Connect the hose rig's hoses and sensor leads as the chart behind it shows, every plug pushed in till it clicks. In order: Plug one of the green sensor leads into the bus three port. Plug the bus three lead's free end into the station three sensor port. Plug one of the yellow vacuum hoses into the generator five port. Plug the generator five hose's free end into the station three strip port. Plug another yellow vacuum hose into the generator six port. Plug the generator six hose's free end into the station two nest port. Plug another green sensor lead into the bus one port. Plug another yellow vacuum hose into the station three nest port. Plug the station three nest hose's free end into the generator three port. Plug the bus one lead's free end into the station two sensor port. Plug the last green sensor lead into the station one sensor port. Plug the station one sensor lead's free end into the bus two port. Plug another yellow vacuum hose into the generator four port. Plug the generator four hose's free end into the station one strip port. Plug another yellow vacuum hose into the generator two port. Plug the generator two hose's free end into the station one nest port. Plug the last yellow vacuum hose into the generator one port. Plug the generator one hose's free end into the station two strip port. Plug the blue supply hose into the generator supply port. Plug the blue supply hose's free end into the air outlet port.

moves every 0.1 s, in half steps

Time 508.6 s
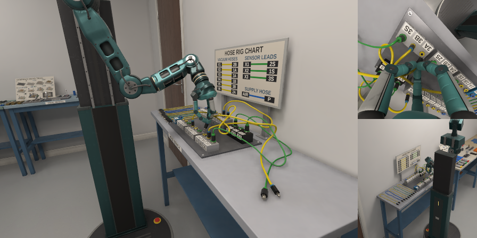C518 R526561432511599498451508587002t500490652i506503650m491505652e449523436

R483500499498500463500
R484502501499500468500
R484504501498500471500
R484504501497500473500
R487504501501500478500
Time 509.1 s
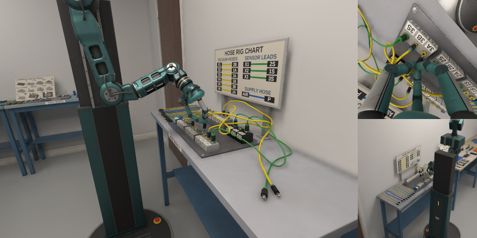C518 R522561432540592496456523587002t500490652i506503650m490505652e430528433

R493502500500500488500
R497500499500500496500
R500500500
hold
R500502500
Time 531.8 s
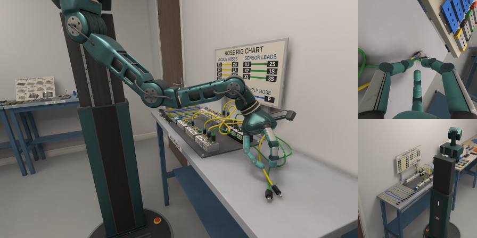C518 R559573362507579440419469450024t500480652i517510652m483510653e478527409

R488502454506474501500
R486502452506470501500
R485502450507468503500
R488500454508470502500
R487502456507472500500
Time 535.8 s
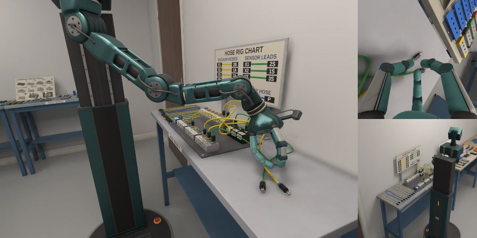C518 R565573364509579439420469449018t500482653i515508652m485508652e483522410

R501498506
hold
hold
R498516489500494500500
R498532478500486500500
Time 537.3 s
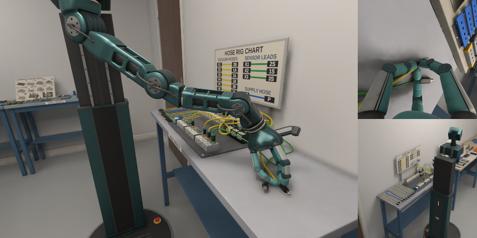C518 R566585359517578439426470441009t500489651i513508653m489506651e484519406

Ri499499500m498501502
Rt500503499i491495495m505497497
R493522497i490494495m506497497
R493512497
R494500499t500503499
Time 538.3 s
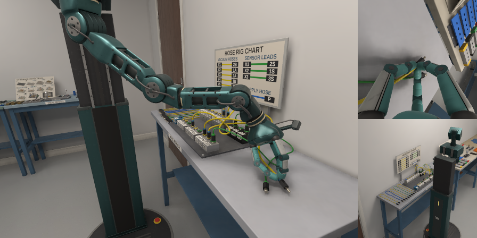C518 R565579359516579440426469440002t500490652i506503650m490506651e482522406

R500458500t500505498i497498498
R500472500t500504498
hold
hold
R500500500
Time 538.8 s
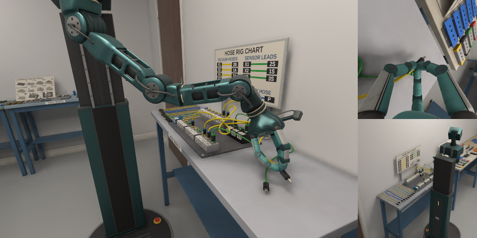C518 R565573359516579440426469440002t500490651i505503650m491505651e481522406

hold
R502500499
R514494500497500492500
R528488504494502483500
R539482506491504478500
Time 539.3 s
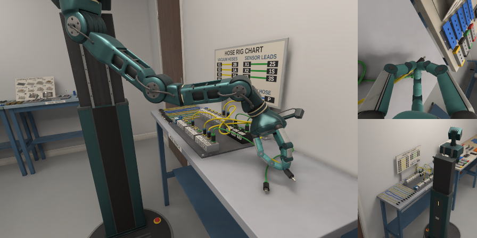C518 R568572359520576438424472441001t500490651i505503650m491505651e482522407

R547476508489506474500
R556468510488508470500
R561462514487510468500
R564446524491512470500t500505498i496498498m507496497
R561430533494514475500
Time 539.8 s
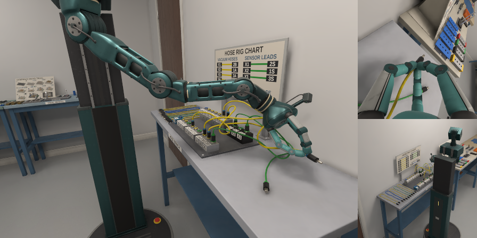C518 R584562362532563429414488450001t500490651i505503650m491505651e487518412

R543418542500516488500
R517414550507516500500t500506497m507496496
R497418552511514510500i495497497
R483430548512510519500m508495495
R479444539511508521500t500508496i493496496m510494494
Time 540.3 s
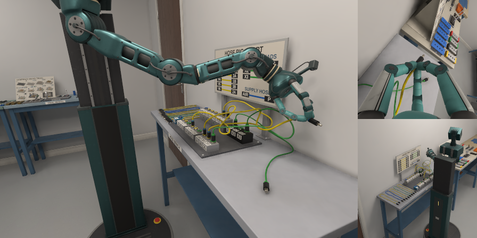C518 R588541375522567429409489461001t500490652i505503650m491505651e494509419

R483458529510506520500t500504498i497498499m505497497
R489478516506504513500
hold
hold
hold
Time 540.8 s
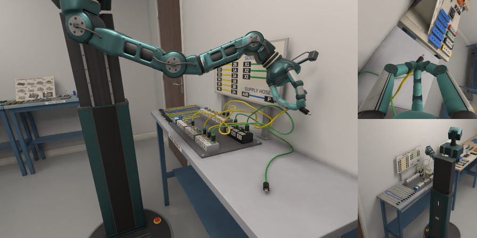C518 R585536379513572432409482463001t500490652i505503651m491505652e497504420

hold
hold
R511504491503494493500
R522508479504488488500
R527510471507484484500
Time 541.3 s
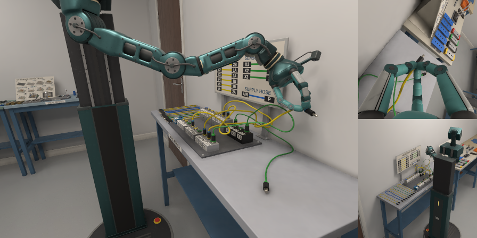C518 R588537376521572434410488458001t500490652i505503651m491505652e496504418

R528512473507480481500t500506497i496498497m507496496
R528512473508476479500m508496496
R530512472509474476500t500507497i495497496m509495495
R530512472507476477500i495497497
R528512473506478480500t500505498i497498498m506497497
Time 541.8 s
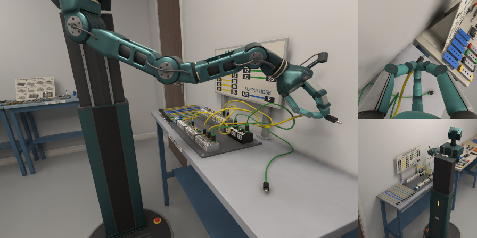C518 R597540369548570446421508440000t500490652i505503650m491505651e493508409

R526510474506482482500t500504498i498499499
R523508476506486487500t500505497i496498498m507496496
R515504486505492492500t500506497
hold
hold
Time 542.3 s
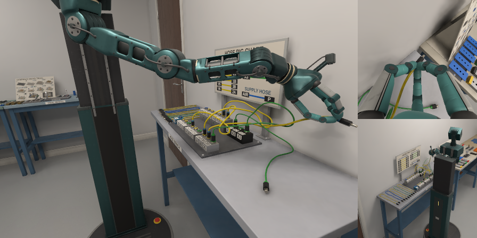C518 R601541366557567453427516434001t500490652i505503650m491505652e493503403

R499500503
hold
hold
hold
R500502500
R500512500e500516500
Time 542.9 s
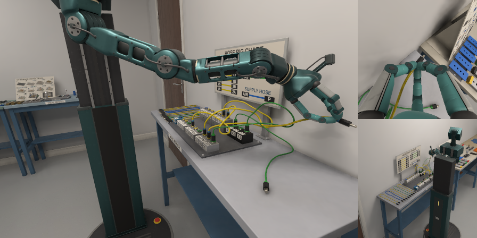C518 R601542366557567453427516434001t500490652i505503650m491505652e493503403

R500526500e498532501
R500542500e498544501
R502550499e500546500
R500560500e500546500
R500554500e500546500
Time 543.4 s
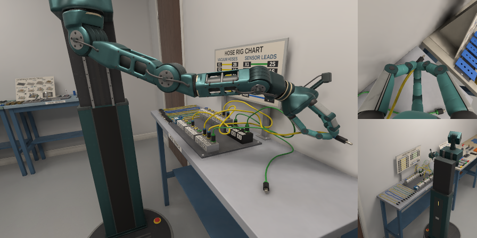C518 R601555366557567453427516434001t500490652i505503650m491505652e493513403

R500546500e500546500
R499542498e500546500
R499544498e500546500
R500546500e500546500
R500542500e498548501
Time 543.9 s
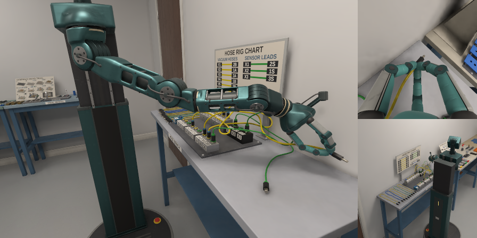C518 R601567366557567453427516434001t500490652i505503650m491505652e493526403

R500530500e498546501
R500516500
hold
hold
hold
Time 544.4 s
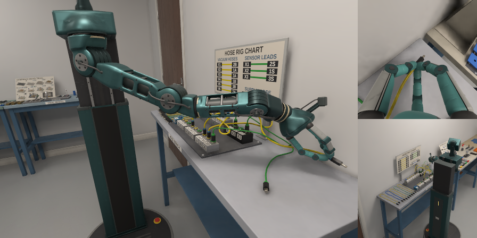C518 R601570366557567453427516434001t500490652i505503650m491505652e493531403

hold
hold
R503496505496500493500
R509492511493500485500
R511492514491500482500
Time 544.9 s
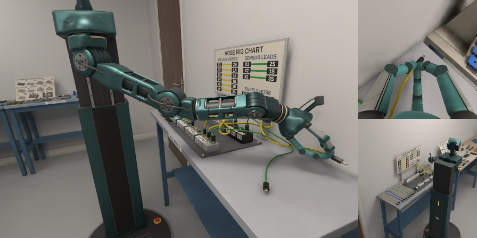C518 R603569367562562451428519433001t500490652i505503650m491505652e492534405

R511490514490500480500
R511492514489500479500
R512492511490500476500
R512492511490498476500
R511492514489500479500
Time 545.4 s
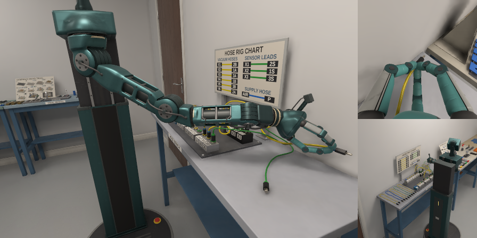C518 R606566370573543446433527431001t500490652i505503650m491505652e490541408

R511492514490500480500
R510490513492500484500
R506494506494500490500
hold
hold
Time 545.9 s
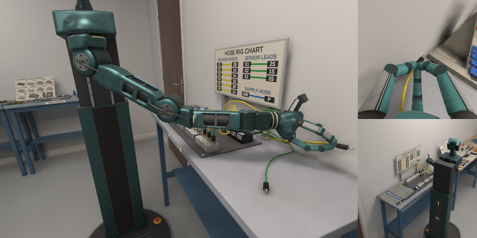C518 R608564372576533444436529429001t500490652i505503650m491505652e490541410

hold
R500498500
R500492500e500494500
R500478500e500480500
R500464500e500466500
R497452499e498462501
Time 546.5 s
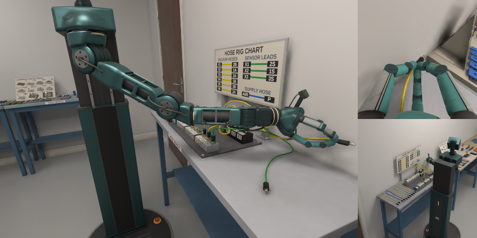C518 R608560372576533444436529429001t500490652i505503650m491505652e490537410

R497444499e498460501
R500446500e498458501
R500458500e500458500
R500464500e500458500
R500458500e500460500
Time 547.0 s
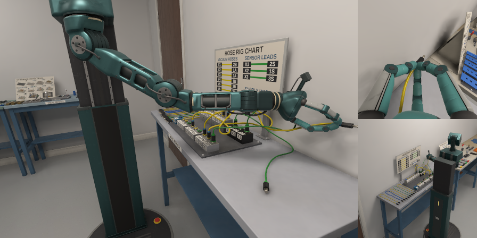C518 R608547372576533444436529429001t500490652i505503650m491505652e490526410

R500458500e500460500
R498460501e500460500
R498458501e500458500
R500456500e500456500
R500460500e500456500
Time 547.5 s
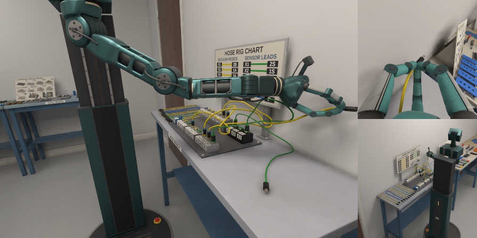C518 R608536372576533444436529429001t500490652i505503650m491505652e490515410

R499470498e502454499
R499484498e502470499
hold
hold
hold
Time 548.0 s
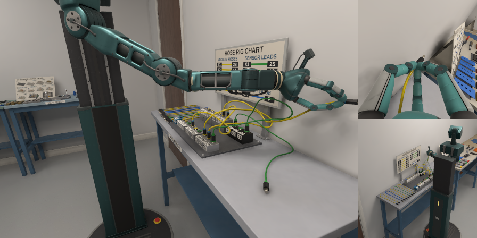C518 R608532372576533444436529429001t500490652i505503650m491505652e490509410

hold
hold
R499496503503500501500
R496492517508500502500
R491490531515500505500
R486488537519500507500
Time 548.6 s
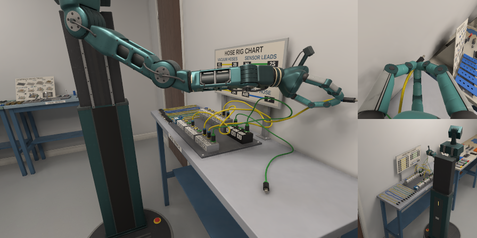C518 R608531375576536446435531430001t500490652i505503650m491505652e489512412

R484486536521500508500
R482488532524500509500
R481490531524500509500
R482492528524502509500
R482492528524502509500
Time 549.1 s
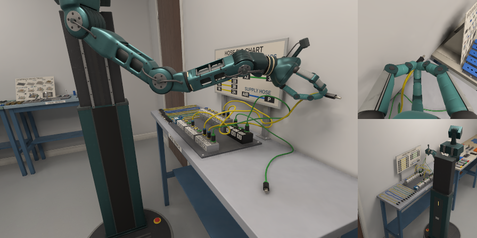C518 R603528385572553456432541439001t500490652i505503650m491505652e486516414

R480492529525500510500
R479494530525500510500
R476492529524500509500
R475494528523500507500
R475494528520500506500
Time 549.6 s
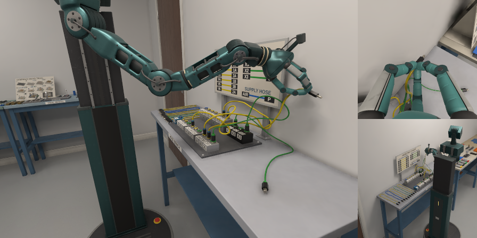C518 R597527393567567469429548449001t500490652i505503650m491505652e484518415

R475496525516500507500
R485498517510500505500
hold
hold
hold
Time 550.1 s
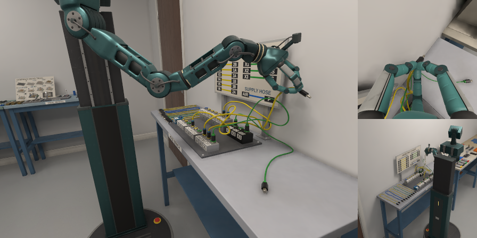C518 R593527396565572475427550453001t500490652i505503650m491505652e483520416

hold
hold
R498490501e498492501
R498474501e498476501
R500458500e500462500
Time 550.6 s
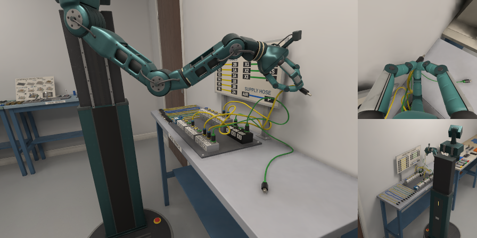C518 R593525396565572475427550453001t500490652i505503650m491505652e483517416

R500450500e502456499
R499450498e502456499
R499456498e500458500
R500460500e500460500
R500460500e500462500
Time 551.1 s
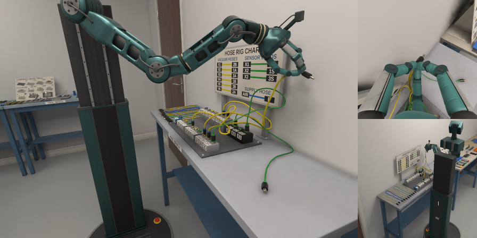C518 R593511396565572475427550453001t500490652i505503650m491505652e484506416

R498462501e498464501
R500468500e496464500
R500482500t500500501i502501501m501500500e496474500
Rt500503499i498499499m505497498e496490500
Rt500506497i495497497m507496496
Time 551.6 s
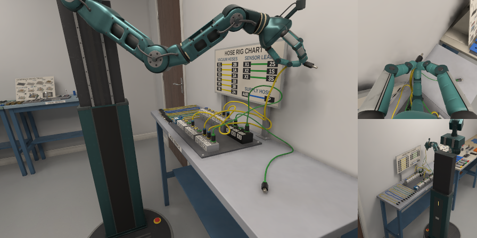C518 R593505396565572475427549453002t500489653i506503651m490506652e483498416

Rt500506497i495497498m507496496
R500498500t500505498i497498499
Rt500504498m505497497
R484492508i498499499m504497498
R464482518t500503498i499499499m504498498
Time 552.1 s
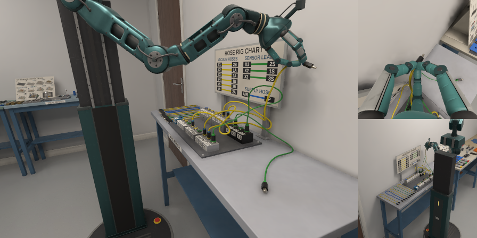C518 R592505397565572475427550453001t500490652i505503651m491505652e483499416

R446476527
R436472533t500504498i498499499m505497497
R438474536504494500500t500506497i496497497m507496496
R446478538510488496500t500508496i493496495m510494494
R453484539514484496500t500509496i492495495m511494494
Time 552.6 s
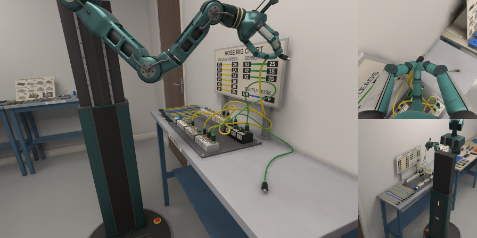C518 R577498406567571480430552451000t500490652i505503650m491505652e475507419

R455486542516482499500t500505498i497498499m506496497
R459488547516482499500
R463492551517482501500t500501499i501501501m502499499
R468494555515482502500t500506497i496497497m508496496
R471494556515482502500t500507497i494497497m509495495
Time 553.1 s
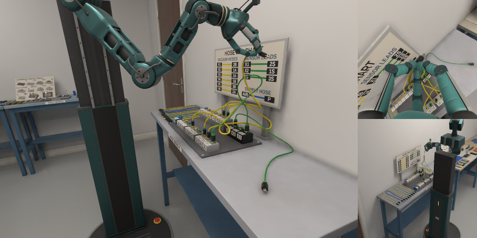C518 R567495420570572501439560449001t500490652i505503651m491505652e470511419

R474496556517480504500t500505498i496498498m507496497
R474496556518480506500t500503499i499499500m505497498
R474498556516482507500m504498498
R474498556514484508500
R473500559515482509500t500501499i501501500m501499499
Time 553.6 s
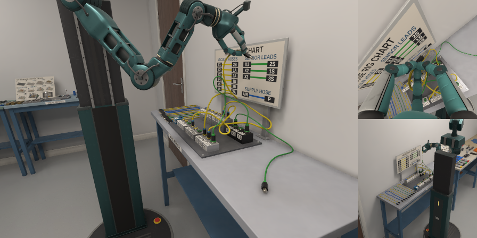C518 R560495434565573521444565448001t500490653i505503651m491505653e469513421

R476502560516482511500
R478504559515484512500m502499499
R478506559513486513500t500504499i498499500m505497498
R480510559514486515500t500505498i497498499
R482514561513486518500m505497497
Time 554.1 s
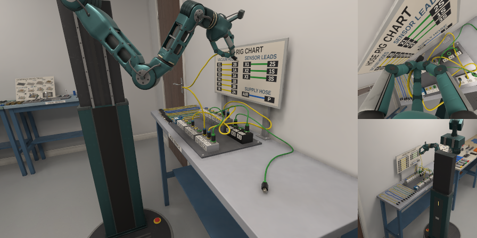C518 R553496452551576541444565449002t500490653i505503651m490505653e469513424

R484516562512488519500t500504498
R484518562512490519500
R486522561512492519500
R488524560510492520500i499499499m504498498
R487530555510494520500t500503499
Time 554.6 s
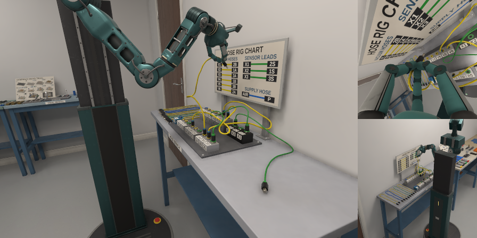C518 R549502469533578553438560450001t500490653i505503651m491505652e470512430

R489534550510496520500i500500499m503498499
R493528535508496516500t500502499i500500501
R497512514i501500501m502499499
hold
Rt500502499
